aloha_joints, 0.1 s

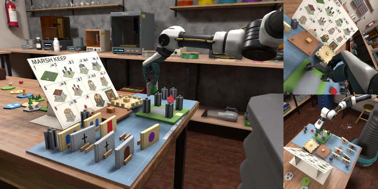R joints 13 62 74 53 -57 0, 449 -672 153, -4 -12 -99, 97 -24 -1, 8, tips 15 34 124, 23 56 126, 6 57 125, -10 43 56, -22 42 51. Torso joints 347. Base. Camera 224 235 357, 28 -92 -27, -96 -29 0
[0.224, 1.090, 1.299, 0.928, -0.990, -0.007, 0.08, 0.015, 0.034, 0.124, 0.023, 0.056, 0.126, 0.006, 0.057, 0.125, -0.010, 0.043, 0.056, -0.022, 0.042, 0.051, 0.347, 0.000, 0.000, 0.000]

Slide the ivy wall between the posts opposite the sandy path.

[0.232, 1.081, 1.292, 0.916, -0.991, -0.012, 0.00, 0.017, 0.044, 0.121, 0.022, 0.051, 0.124, 0.006, 0.053, 0.124, -0.010, 0.043, 0.056, -0.021, 0.042, 0.051, 0.347, 0.000, 0.000, 0.000]
